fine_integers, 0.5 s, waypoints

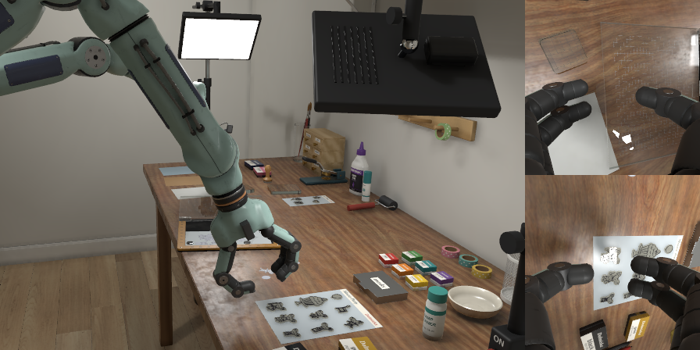R 710 -233 58, 38 -1 -92, 92 0 38, 41, tips 0 -33 159, 15 30 159, -15 30 159. L 801 446 58, 29 -32 -90, -18 -94 27, 56, tips 0 40 165, 15 -38 166, -15 -38 166. Camera 404 -1085 529, 31 91 -28, 95 -32 3
71035,-23338,5789,20055,20002,3918,4105,0,-3348,15904,1517,3007,15949,-1517,3007,15950,80054,44613,5848,27906,-1973,4633,5574,0,3987,16477,1517,-3837,16593,-1517,-3836,16593

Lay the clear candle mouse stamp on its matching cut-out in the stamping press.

72963,-23434,1615,22099,22227,32,4250,0,-3326,15890,1517,3176,15986,-1517,3176,15986,80053,44599,5853,27904,-1972,4641,5591,0,4025,16476,1517,-3854,16583,-1517,-3853,16583
